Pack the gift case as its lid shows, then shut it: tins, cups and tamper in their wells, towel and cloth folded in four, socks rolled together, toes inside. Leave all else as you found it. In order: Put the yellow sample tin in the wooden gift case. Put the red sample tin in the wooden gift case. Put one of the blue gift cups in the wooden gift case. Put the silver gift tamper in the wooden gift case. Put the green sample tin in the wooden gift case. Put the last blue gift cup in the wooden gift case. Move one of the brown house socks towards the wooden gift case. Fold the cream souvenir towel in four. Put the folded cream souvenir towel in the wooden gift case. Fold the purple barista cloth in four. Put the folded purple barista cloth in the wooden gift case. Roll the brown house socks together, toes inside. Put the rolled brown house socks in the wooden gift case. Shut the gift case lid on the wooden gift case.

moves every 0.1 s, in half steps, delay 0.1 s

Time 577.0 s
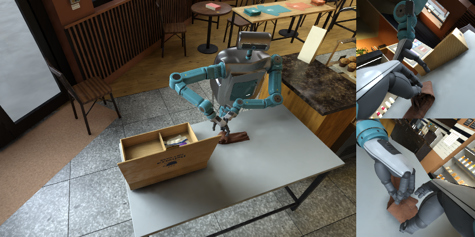C544 R570773494509599494584489447082t515498624i521595625m504595625e495713557 L576777504466579449544561566000t513457623i522450625m504449626e676756556

R496518502494498492500 Lt501498500m501502499
R494522502494498492500
R494522502497498493500
R496520502498500494500
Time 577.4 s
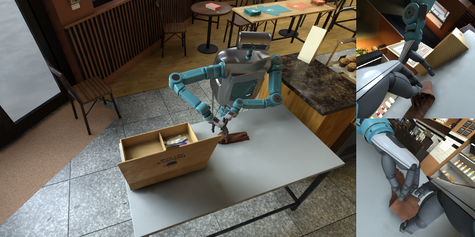C544 R569777494517598489583480449082t515498624i521595625m504595625e494715561 L576777504466579449544561566000t513458624i522450625m504449625e676756556

R501520502498500496500
R500516500
R498514501497500499500
R498512501
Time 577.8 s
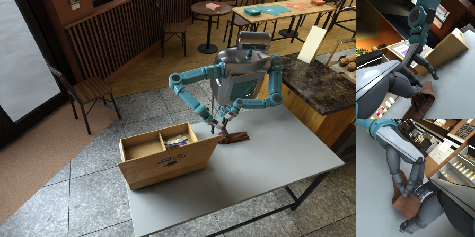C544 R569781494519597488583477449082t515498624i521595625m504595625e494716561 L576777504466579449544561566000t513457624i522450625m504449625e676756556

R500512500499500498500
R500510500
R500506500
hold
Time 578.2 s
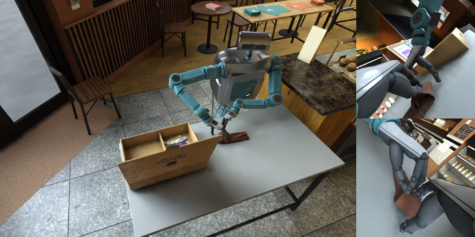C544 R569783495520597487583476449082t515498624i521595625m504595625e494716560 L576777504466579449544561566000t513457624i522450625m504449625e676756556

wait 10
R498500501
hold
hold
R497500499
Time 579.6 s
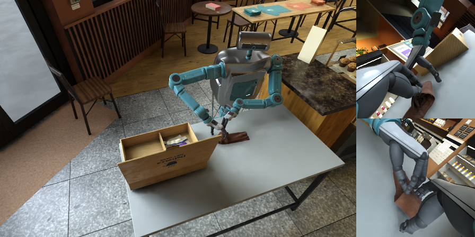C544 R569783495520597487583476449082t515498624i521595625m504595625e494716560 L576777504466579449544561566000t513457624i522450625m504449625e676756556

hold
hold
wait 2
R503500501
hold
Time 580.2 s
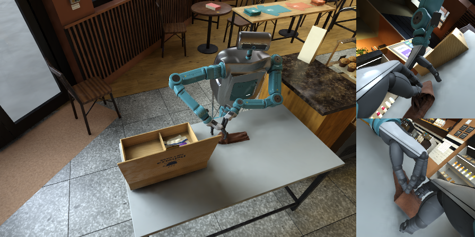C544 R568783495520597487583476449082t515498624i521595625m504595625e494716561 L576777504466579449544561566000t513457624i522450625m504449625e676756556

hold
R502500499
hold
hold
hold
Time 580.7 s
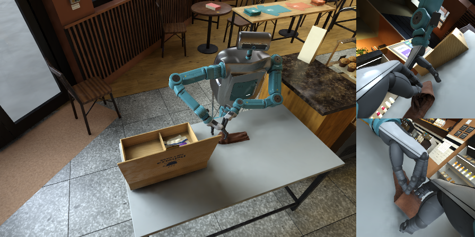C544 R569783495520597487583476449082t515498624i521595625m504595625e494716560 L576777504466579449544561566000t513457624i522450625m504449625e676756556

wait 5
Li500501499
Rt500504500i500496500m500497500
R502502499500502500500t500510500i500491500m500491500
R502504499500504500500t500513500i500488500m500488500 Lt501498499
R504504498499504498500t500512500i500488500m500488500
R504504498499504498500t500511500i500488500m500488500
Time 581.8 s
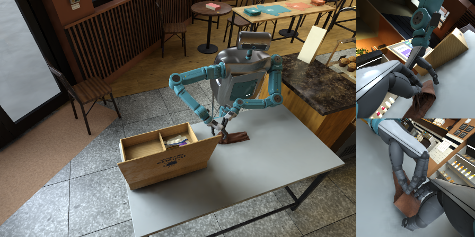C544 R569784494520597487582476448065t515507624i521587625m504587625e494716560 L576777504466579449544561566000t513457624i522450625m504449625e676756556

R504504498500504500500t500511500i500488500m500488500
R504502498500504500500t500510500i500488500m500488500e500492496
R504502498499504498500t500509500i500488500m500488500e500492496
R502504499499504498500t500509500m500489500e500494496
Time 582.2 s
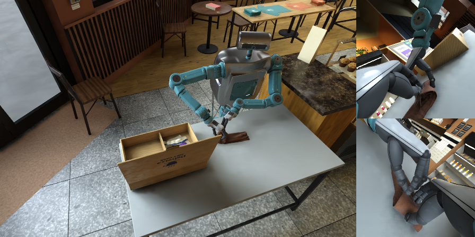C544 R570784494521597486580475445035t515521624i521570626m504571626e494715559 L576777504466579449544561566000t513457623i522450625m504449625e676756556

R501504497500504500500t500510500i500494500m500494500e499502498
R504502498499504498500t500500499i500498500m500499500e499502498
R504502498t500504499i500494499m501497499e499500498
R501502497497504499500t501508498i500491498m501494498e499498498 Li499502500
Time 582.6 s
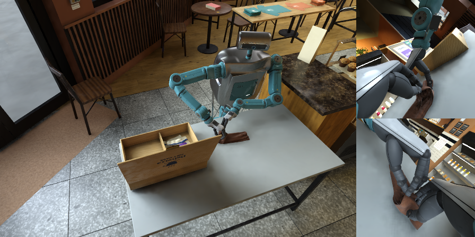C544 R571785494522596485578474443022t515527624i521564626m504565626e494715559 L576777504466579449544561566000t513457623i522450625m504449625e676756556

R501502497497504497500t501511498i500491498e498496496
R502502499498502494500e499496498
R502502499496502495500i500495498m500497499
R501502497496502495500t501507498i500495498m500497499
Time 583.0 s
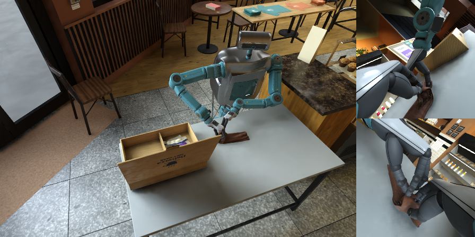C544 R571785493524595482576470442012t515532623i521558625m505560624e494714558 L576777504466579449544561566000t513458623i522450625m504449625e676756556

R502502499496502495500
R502502499496502495500i499495499m500497500
R502502499495502493500
R502502499495502493500
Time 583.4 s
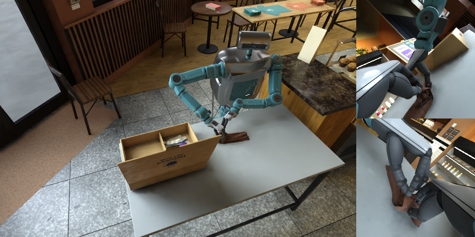C544 R572785493526594479574466442010t515533623i521558624m505559624e494715559 L576777504466579449544561566000t513458623i522450625m504449625e676756556

R502502499495500493500t501505499
R500502500496500495500t500503499i500497499e497510508
R496504500496500495500t500502500i500498500m500499500e494518518 Li500501499
R498502501495500493500t500501500e496512510 L500500500
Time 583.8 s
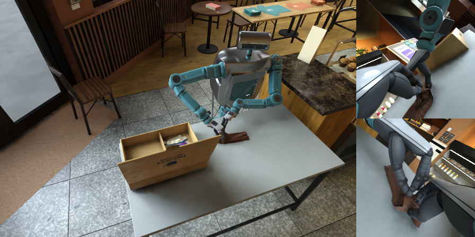C544 R572785493530592475572461443011t515532623i521557625m504559625e494716560 L576777504466579449544561566000t513458623i522450625m504449625e676756556

Rt500501500i500498500e499502503
Re501496497 Li500501500
Rt500501500e501498497
Re501498497
Ri500499500e500504500
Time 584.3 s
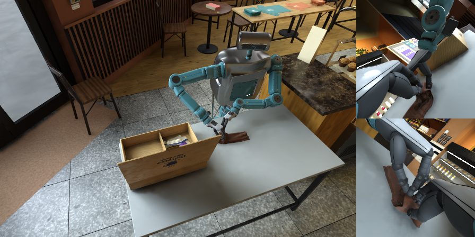C544 R572785493532591473571458443013t515530624i521557626m504559625e493717562 L576777504466579449544561566000t513458623i522450625m504449625e676756555

Re500504500
R500500500500500500500
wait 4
L501498502
L502494504
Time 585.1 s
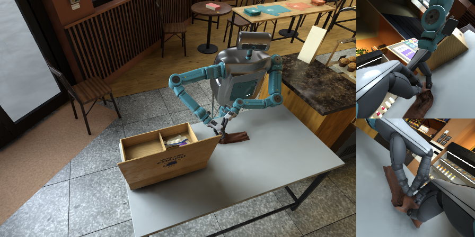C544 R572785493532591473571458443013t515530624i521558626m504559625e493718562 L576777504466579449544561566000t513458623i522450625m504449625e676756555

L504488505
R499502498501500502500 L505482507
R501500497508494508500 L506482508
R507496497512486514500 L508482510
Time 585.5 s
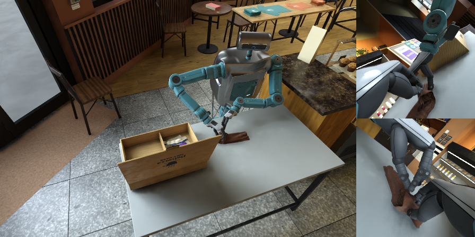C544 R572785493532591473571458443013t515530624i521558626m504559625e493718562 L577775505466579449544561566000t513458623i522450625m504449625e677756555

R510494498516484517500 L508484510500498500500
R510492498517484521500 L506488510
R507492497517484525500 L507492512500498500500
R509492496515484526500 L510494513500496500500i499502499
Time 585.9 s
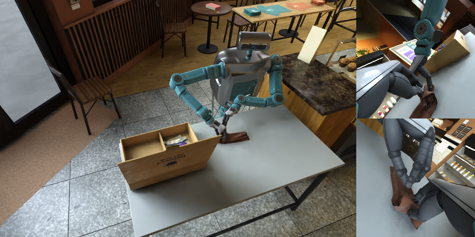C544 R573784493520597488582477448013t515530624i521558626m504558625e496713555 L578771508467579449543561566000t513458623i522450625m504449625e678756555

R509492496513484527500 L509496516500496500500
R510492498513486527500 L509496516500496500500
R511494500513486527500 L508498514500496500500
R510496498513486527500 L508498514500496500500
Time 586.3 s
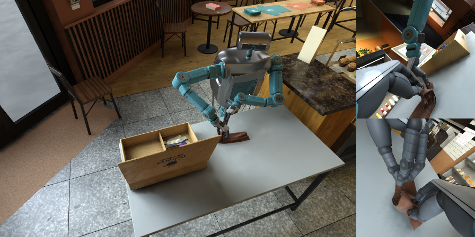C544 R575783493500600500590499457013t515530624i521558626m504558625e502703545 L580770511468579447541562567000t513458623i522450625m504449625e679757556

R510496498511486528500 L508498514500496500500e503500501
R511494500511486528500 L508496514500496500500
R511496500510488529500 L508496514500496500500
R511496500509488527500 L509498516500496500500
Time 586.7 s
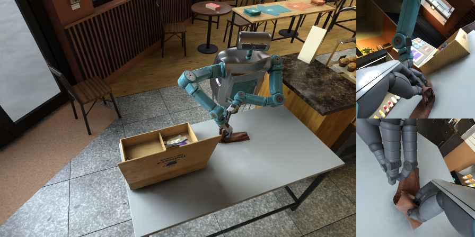C544 R576781493480598507592522467012t515530624i521558626m504558625e513695535 L582769514469579446539562568000t513458623i522450625m504449625e680757556

R511496500509488527500 L509498516500496500500
R511496500508490529500 L508498514500496500500i500501500
R511498500508490529500 L506498510500496500500
R511500500508492529500e556486473 L505498507
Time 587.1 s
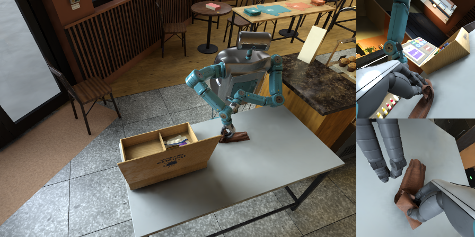C544 R577780493459590511587543477012t515530624i521558626m504558625e525688527 L584769517471579446537562570000t513458623i522450625m504449625e680759557

R509500501507492527500e551502472
R509500501506492530500e546508475
R509500501506494530500e548508476
R511502500505494528500e548514476
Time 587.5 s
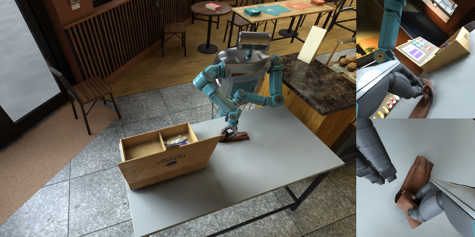C544 R579780493440579512577562484012t515530624i521558626m504558625e536688521 L584769517471579445536562570000t513458623i522450625m504449625e680759557

R511502500505496528500e543526478
R509502501506496530500e532542478 L500500500
R509502501506496530500e523564477
R507502501504498526500e516574481
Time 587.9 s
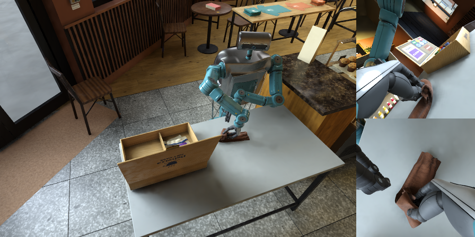C544 R580779493424563513562577490012t515530624i521557626m504558625e545694516 L584769517471579445536562570000t513458623i522450625m504449625e680759558

R502504499502500516500e504556490
hold
R498498501499500503500
hold
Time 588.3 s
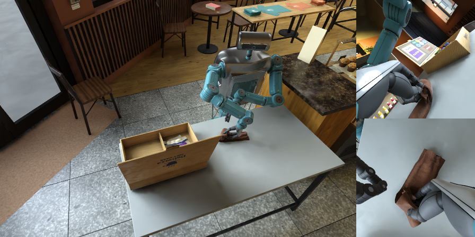C544 R580780493418555514554583491012t515531624i521557626m504558625e547704513 L584769517471579445536562570000t513458623i522450625m504449625e680759558

hold
hold
hold
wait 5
R506500500498502490500 L506498500502502499500
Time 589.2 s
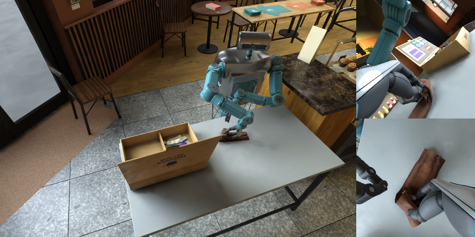C544 R580779493417555514554584491012t515531624i521557626m504558625e547704513 L584769517471579445536562570000t513458623i522450625m504449625e680759558

R514498497496504480500t500496500i500505500m500505501 L513496501502504499500t501505501i501494501m500494501
R516496496496504476500t500484501i501519501m499519502e473486509 L526492500503508497500t501523503i502478503m499478502
R514496497496504476500t500475500i500527500m500527500e473486509 L538490502507512495500t501536501i500463501m500468501
R514496497495504476500t500478500i500526499m500520500e472482511 L546488501507516495500t500534499i500471499m500470499e562472488
